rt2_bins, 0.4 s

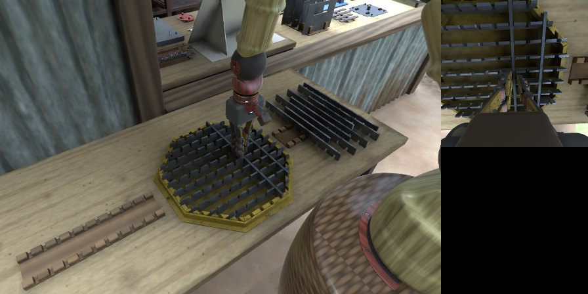R 510 -4 62, 0 -2 -100, 9 -100 2, 13. Base. Camera 13 376 662, 61 -38 -69, -50 -86 3

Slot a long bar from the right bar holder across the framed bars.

0 128 127 132 128 128 128 231 128 128 128
